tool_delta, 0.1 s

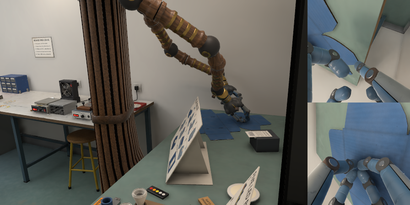R 570 607 1647, 67 75 2, -54 47 70, 8, tips 0 -16 179, 12 -3 176, -3 12 177, -16 0 179. L 567 596 1870, 30 79 -54, -39 62 69, 15, tips 0 0 179, 34 0 132, 0 -35 132, -34 0 132. Base. Camera 629, -1 27 96, 100 5 0

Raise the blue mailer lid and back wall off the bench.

R503501504500500500508t500500499i509506505m506509504r501501500 L500501501500500500501i500500500m500500500r500500500 B500500500
